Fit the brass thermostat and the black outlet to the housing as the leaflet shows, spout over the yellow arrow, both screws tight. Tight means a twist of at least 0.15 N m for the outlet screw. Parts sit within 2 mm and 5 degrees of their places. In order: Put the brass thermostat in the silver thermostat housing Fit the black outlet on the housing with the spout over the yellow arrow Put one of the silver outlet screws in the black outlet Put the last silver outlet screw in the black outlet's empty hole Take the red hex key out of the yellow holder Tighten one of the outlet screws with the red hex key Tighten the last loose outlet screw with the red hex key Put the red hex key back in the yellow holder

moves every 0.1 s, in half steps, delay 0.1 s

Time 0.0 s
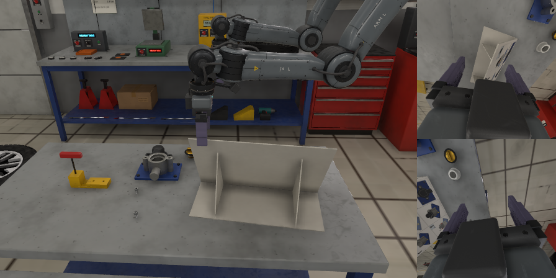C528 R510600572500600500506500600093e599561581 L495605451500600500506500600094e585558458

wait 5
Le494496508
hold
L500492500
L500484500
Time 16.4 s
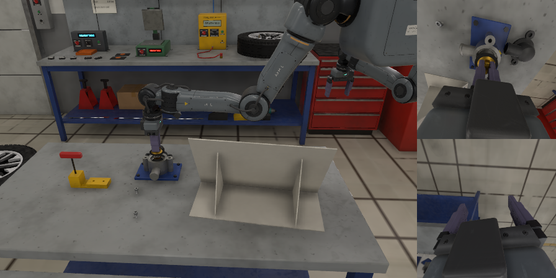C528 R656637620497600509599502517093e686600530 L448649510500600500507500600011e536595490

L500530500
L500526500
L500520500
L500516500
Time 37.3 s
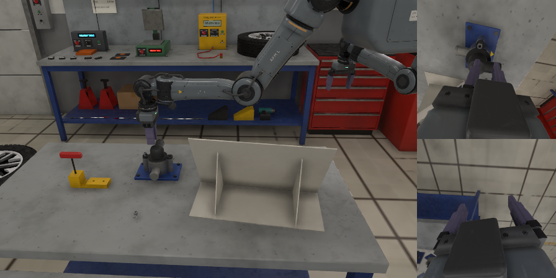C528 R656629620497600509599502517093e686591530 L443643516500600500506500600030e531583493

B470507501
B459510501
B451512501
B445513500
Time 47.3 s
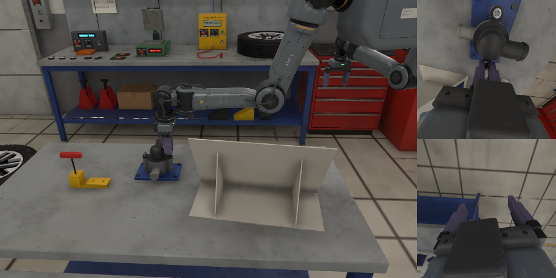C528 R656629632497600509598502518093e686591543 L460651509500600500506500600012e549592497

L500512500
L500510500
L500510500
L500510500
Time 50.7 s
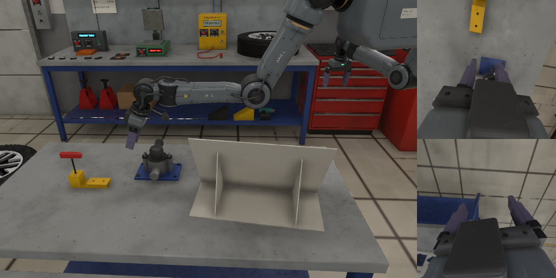C528 R656629632497600509598502518093e686591543 L424637500462592503506500600044e537587496

L392478474502500539500
L394478475502500537500
L397480472502498532500
L409482476502500526500
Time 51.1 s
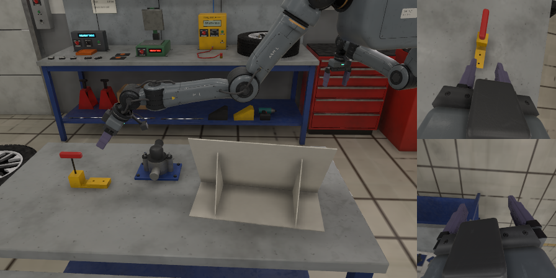C528 R656629632497600509598502518093e686591543 L400632494438578504506499600044e526581495

L430488482502500519500
L454494488501500512500
L480498494
hold
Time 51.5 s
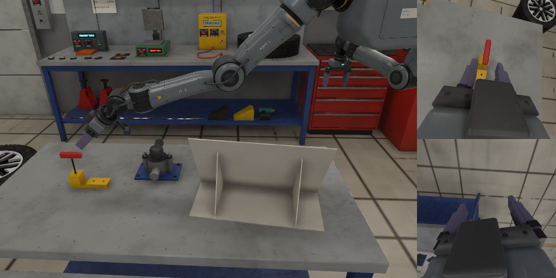C528 R656629632497600509598502518093e686591543 L387630491429570505506499600044e514570492

L502502501
hold
hold
R500502500
R500506500
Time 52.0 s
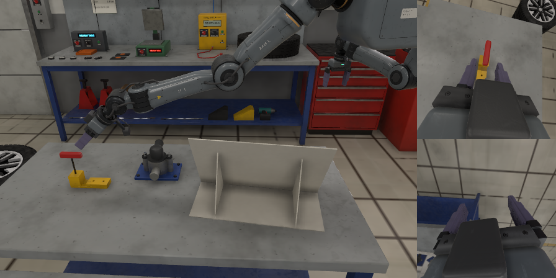C528 R656629632497600509598502518093e686591543 L387630491429570505506499600044e514570492

R500510500e500512500 L500498500e504514502
R500514500e500518500 Le505524503
R500516500e500520500 Le506526501
R500516500e500518500 Le504524500
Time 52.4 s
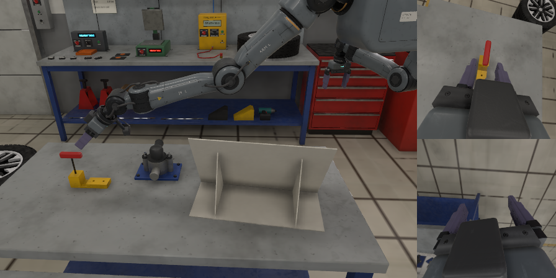C528 R656631632497600509598502518093e686593543 L387630491429570505506499600044e514573492

R500522500e500522500 Le504526500
R500526500e500526500 Le504530502
R500528500e500528500 Le504532502
R500530500e500532500 Le504534502
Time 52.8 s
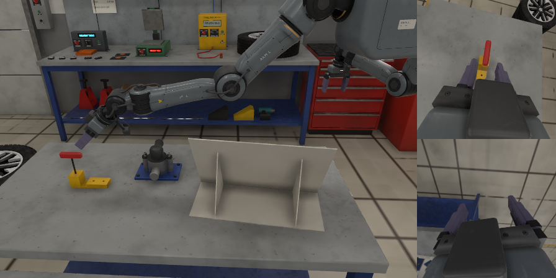C528 R656636632497600509598502518093e686598543 L387630491429570505506499600044e515579493

R500532500e500534500 Le504536502
R500536500e500536500 Le502538501
R500536500e500538500 Le502540501
R500538500e500540500 Le501540503
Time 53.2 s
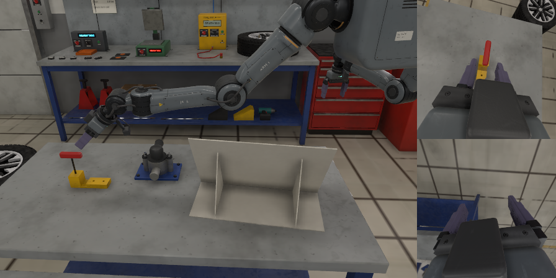C528 R656644632497600509598502518093e686605543 L387630491429570505506499600044e516587493

R500540500e500540500 Le499540502
R500542500e500540500 Le497538501
R500544500e500540500 Le497538501
R500544500e501540498 Le497536501
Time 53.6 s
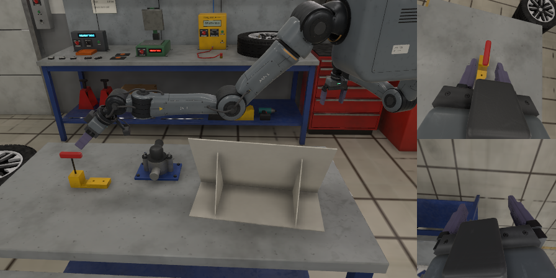C528 R656652632497600509598502518093e686614543 L387630491429570505506499600044e516596493

R500546500e501540498 Le495536502
R500546500e501540498 Le495536502
R500542500e500540500 Le495534502
R500540500e500540500 Le493534501
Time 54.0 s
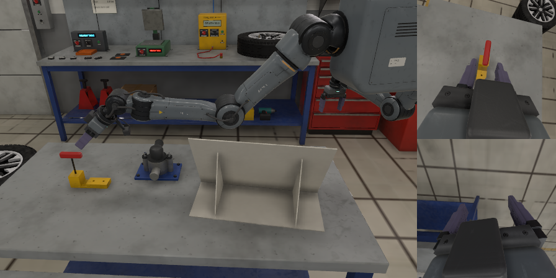C528 R656664632497600509598502518093e687623543 L387630491429570505506499600044e515604494

R500540500e500542500 Le493534501
R500542500e500542500 Le493534501
R500540500e500542500 Le493532501
R500540500e500540500 Le491532500
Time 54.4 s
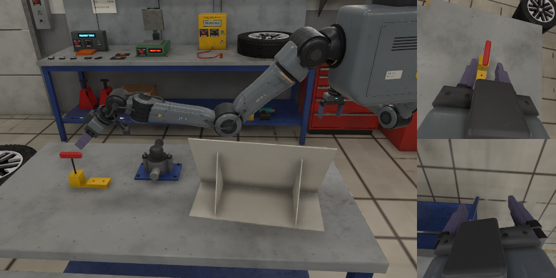C528 R656672632497600509598502518093e687632543 L387630491429570505506499600044e514611494

R500540500e500540500 Le491530500
R500538500e500540500 Le490530502
R500536500e500540500 Le490530502
R500534500e499540502 Le491530500
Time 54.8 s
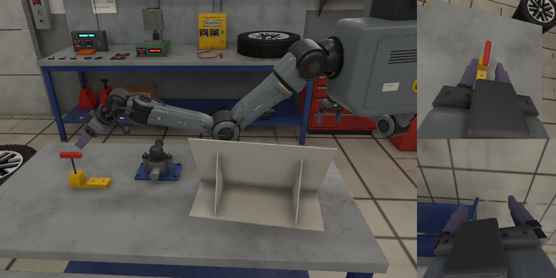C528 R656681632497600509598502518093e687641543 L387630491429570505506499600044e512618494

R500532500e499540502 Le489528499
R500530500e499536502 L500500500e490524502
R500526500e500528500 Le493520501
R500524500e500524500 Le494516499
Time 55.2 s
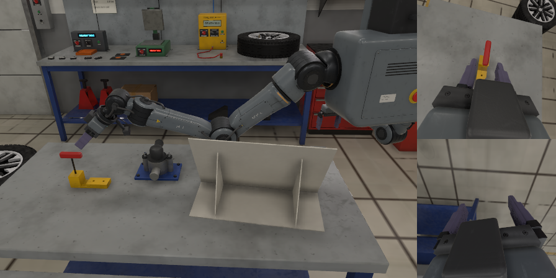C528 R656688632497600509598502518093e686650543 L387630491429570505506499600044e510624494

R500522500e500520500 Le494514499
R500518500e500518500 Le496512500
R500514500e500514500
R500512500e500510500
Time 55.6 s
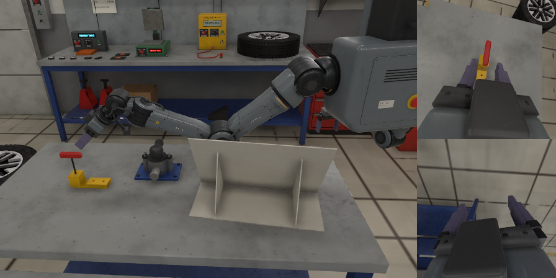C528 R656693632497600509598502518093e686655543 L387630491429570505506499600044e508627494

R500508500e500508500 L500502500
R500506500
hold
hold
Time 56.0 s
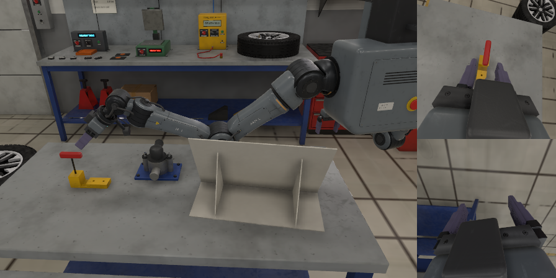C528 R656694632497600509598502518093e686656543 L387630491429570505506499600044e508629494

hold
L488512501
L477524502
L469532504
L464536504498500499500
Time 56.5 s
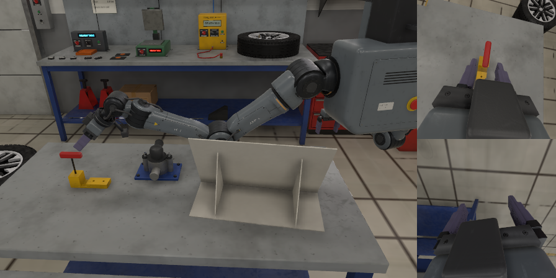C528 R656694632497600509598502518093e686656543 L385632491429570505506499600044e507627494

L460540504
L458540503
L461540502
L463538502
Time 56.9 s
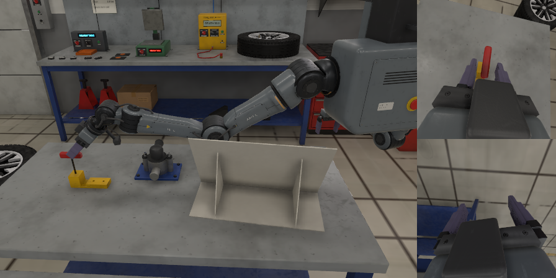C528 R656694632497600509598502518093e686656543 L376641492430571504506500600044e503621492

L468532502
L474524502
L481518502
L488514501
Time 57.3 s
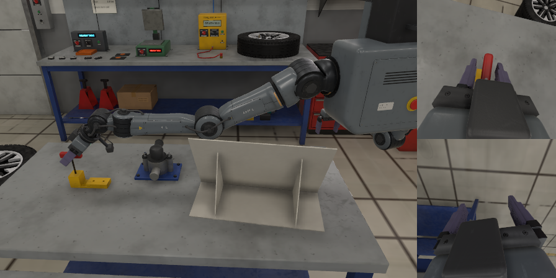C528 R656694632497600509598502518093e686656543 L368648492430571504506500600044e498612492

L494508499
hold
L500500500
hold
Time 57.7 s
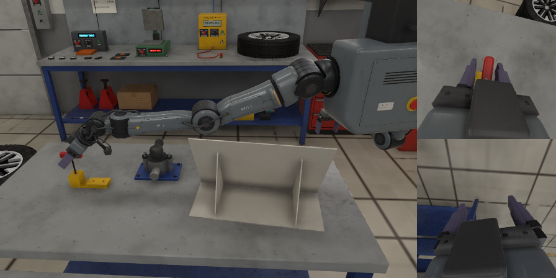C528 R656694632497600509598502518093e686656543 L367650492430571504506500600044e496607492

L500500500500500500460
L500500500500500500460
L500500500500500500460
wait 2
L500500500500500500462
hold
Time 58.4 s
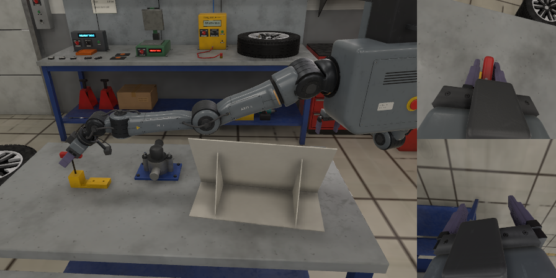C528 R656694632497600509598502518093e686656543 L367650492429571504506500600023e496607492

hold
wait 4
R500494500 L500496500
R500482500e500482500 L500482500e499482502
R500466500e500464500 L500464500e499464502
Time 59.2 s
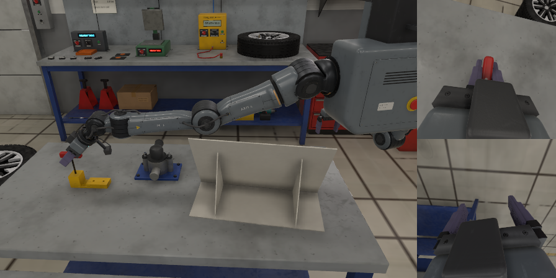C528 R656693632497600509598502518093e686656543 L367649492430571504506500600021e496608492

R499456502e500456500 L499454502e500456500
R500454500e500458500 L500454500e500460500
R500458500e500460500 L500458500e500462500
R500470500e501462498 L500470500e500460500
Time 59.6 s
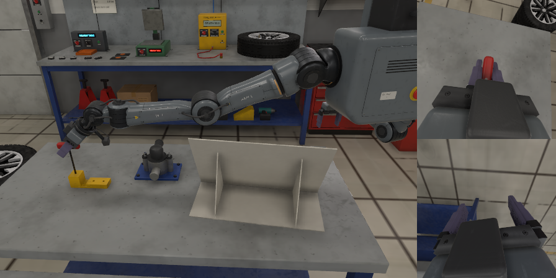C528 R656683632497600509598502518093e686648543 L367639492429571504506500600021e496599492

Re501478498 L500486500e500476500
R500498500
R501500498
hold
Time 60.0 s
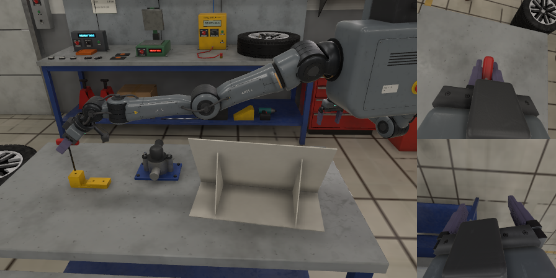C528 R656681632497600509598502518093e686643543 L367637492430571504506500600021e496594492

hold
L513498500
L530500499
L537510498
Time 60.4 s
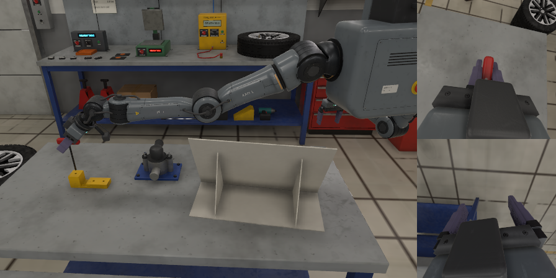C528 R655681632497600509598502518093e686643543 L367636492429571505506500600021e497597492

L531514496
L517524497
L504534500
L500538500
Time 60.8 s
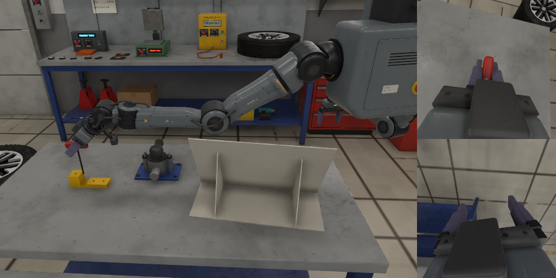C528 R656681632497600509598502518093e686643543 L374640492429571504506500600021e503608492

L500536500
L500530500
L502522501
L507512499
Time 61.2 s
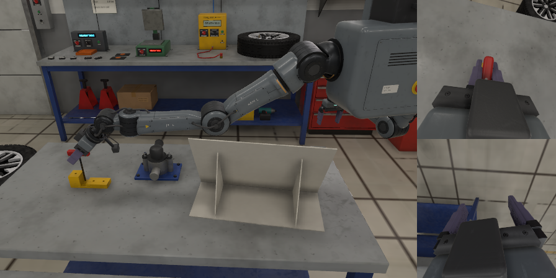C528 R656681632497600509598502518093e686643543 L374648492430571504506500600021e503609492

L516506499
L523502498
L528502498
L535508498
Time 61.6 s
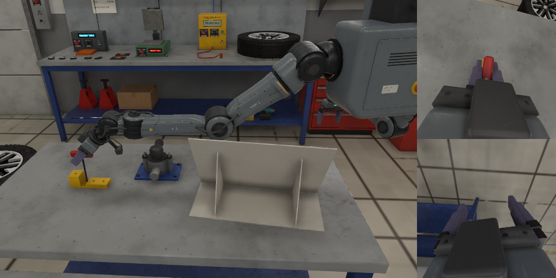C528 R655681632497600509598502518093e686643543 L377649492429570505506500600022e507614492

L538510497
L535512498
L533514497
L532516498
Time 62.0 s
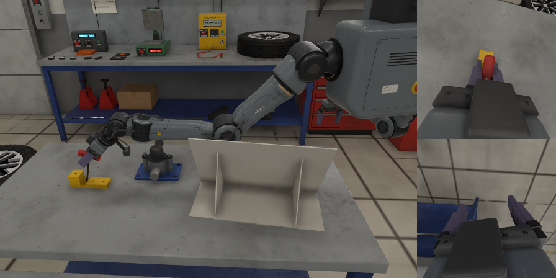C528 R655681632497600509598502518093e686643543 L384650491428570505506500600022e513621493

L532518498
L532520498
L530520498
L528520498
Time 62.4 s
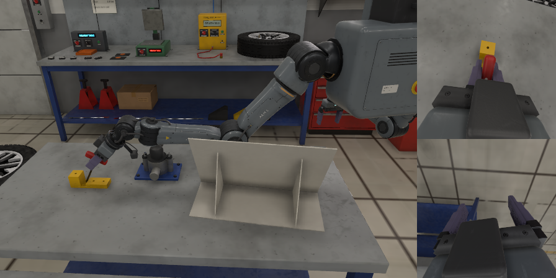C528 R655681632497600509598502518093e686643543 L391653491429570504506500600022e519627493

L523518498
L519516498
L515514501
L509510500
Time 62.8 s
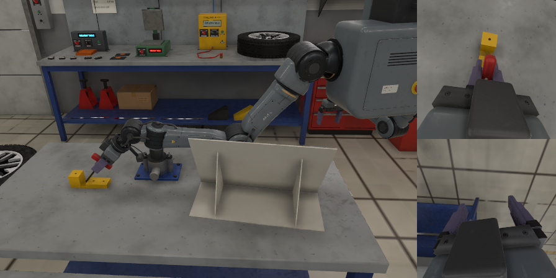C528 R655681632497600509598502518093e686643543 L395656490429570504506500600022e524631494

hold
hold
hold
R503498499 L502502501
R503490499e500490500 L502494501e497488496
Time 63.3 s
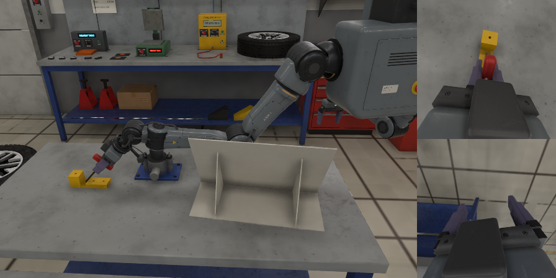C528 R655681632497600509598502518093e686643543 L396657490429570504506500600021e524631494

R500478500e500478500 L502482501e497476496
R499468502e500466500 L500468500e498466499
R499460502e500462500 L498456499e500460500
R500452500e499458502 L498448499e499458502
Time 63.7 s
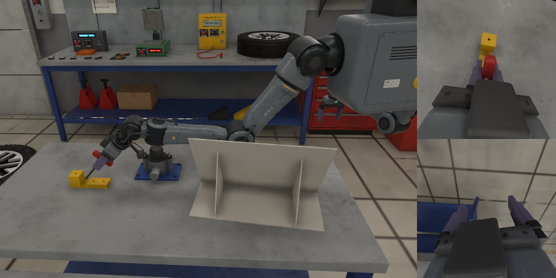C528 R656675632497600509598502518093e686639543 L396652490430571504506500600021e524627493

R500450500e497458501 L500448500e499458502
R500456500e500460500 L500454500e500460500
R500460500e500460500 L500458500e501460498
R500460500e500460500 L500460500e500460500
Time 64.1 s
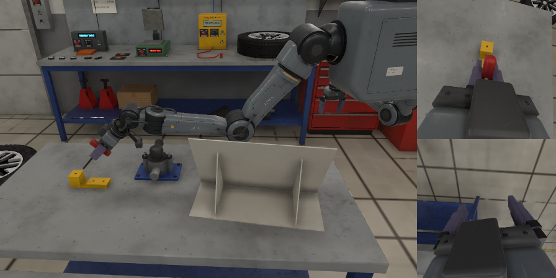C528 R656664632497600509598502518093e686629543 L396641490430571504506500600021e524618493

R500462500e500460500 L500462500e500460500
R500460500e500460500 L499460502e500460500
R500462500e500460500 L500462500e500460500
R500460500e500460500 L500460500e500460500
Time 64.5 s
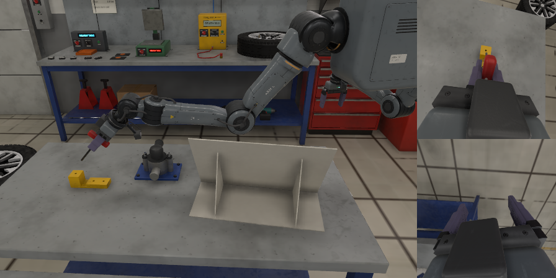C528 R656657632497600509598502518093e686621543 L396634490430571504506500600021e524609493

R500460500e500460500 L500460500e500460500
R500460500e500460500 L500458500e500460500
R500460500e500460500 L500458500e500460500
R500462500e500460500 L500460500e500460500
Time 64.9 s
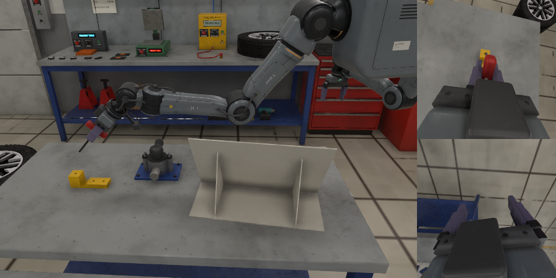C528 R656647632497600509598502518093e686612543 L396623490429571504506500600021e524600493

R500462500e500460500 L500462500e500460500
R498462499e500460500 L500462500e500460500
R498460499e500460500 L500460500e500460500
R500460500e500460500 L500460500e500460500
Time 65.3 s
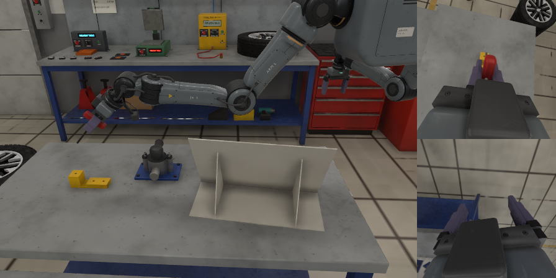C528 R655638632497600509598502518093e686603543 L396615490429571504506500600021e524591493

R502466501e501460498 L500466500e500460500
R500476500e501464498 L500476500e503464499
R500488500e501480498 L500488500e501480498
Le500496500
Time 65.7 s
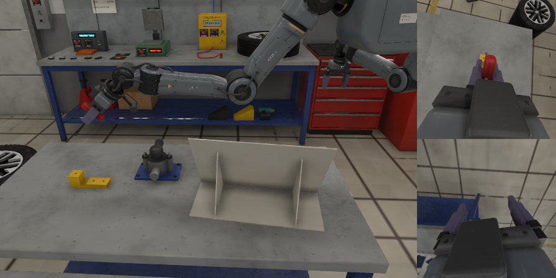C528 R656632632497600509598502518093e686594543 L396608490429571504506500600021e524582493

hold
hold
hold
hold
L524512510498500465500
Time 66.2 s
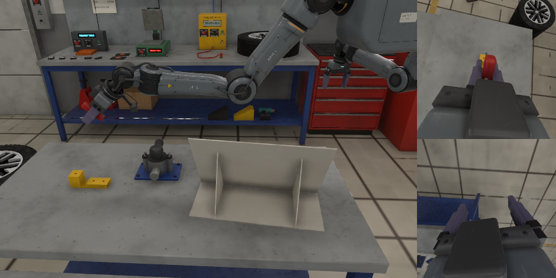C528 R656631632497600509598502518093e686594543 L396608490429571504506500600021e524582493

L550522521497498431500
L550514521502486425500
L545512516507470429500
L543510513507456438500
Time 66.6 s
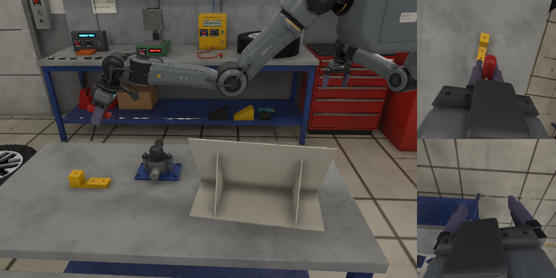C528 R656631632497600509598502518093e686593543 L403611493455589503504499600021e515574494

L538508513507442452500
L536508514505426469500
L532508516503414481500
L531510518502406492500
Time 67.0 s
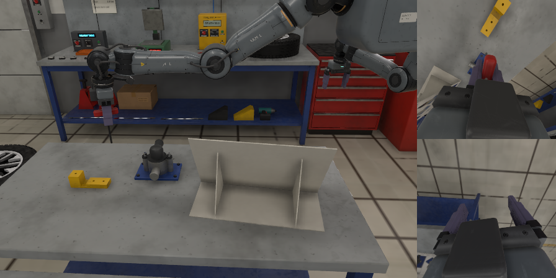C528 R655631632497600509598502518093e686593543 L412614497496600500457499591021e505561496

L528510516501400498500
L528512516501398498500
L526510515500396500500
L524510514498396499500
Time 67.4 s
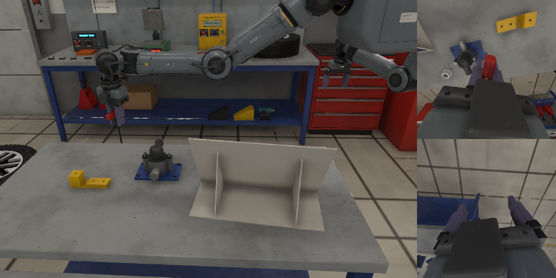C528 R656631632497600509598502518093e686593543 L419617500500600500407500536021e507564499

L524510514499398497500
L523508516500398500500
L524510514500396500500
L526514515500396500500
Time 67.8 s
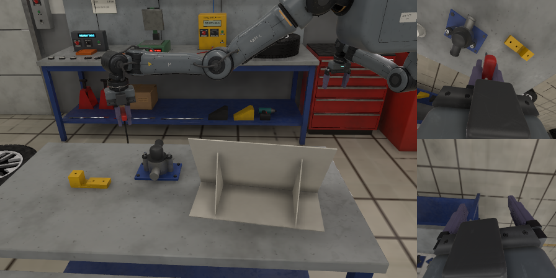C528 R656631632497600509598502518093e686593543 L424619504500600501409500459021e508565502

L524512514500396500500e503500511
L526514515499398497500e512514499
L529516515499398497500e520526492
L529520517500396500500e525532490
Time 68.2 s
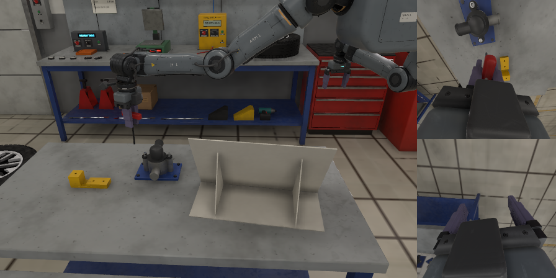C528 R656631632497600509598502518093e686593543 L430622507500600500466500406021e509566504

L528526516500400500500e527532496
L522532514501422498500e521522506
L514532507500446500500
L506520505500472500500
